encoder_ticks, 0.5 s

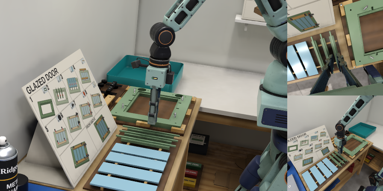R joints -20 30 5 114 -5 36 29, 434 182 920, 1 0 -100, 0 -100 0, 13. Torso joints 393. Base. Camera 198 1592 1534, 18 -92 -35, -97 -22 9
1818,2388,2106,3348,1993,2454,2375,13,393,0,0,2048

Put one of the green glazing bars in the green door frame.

1818,2435,2099,3351,1987,2404,2374,13,393,0,0,2048
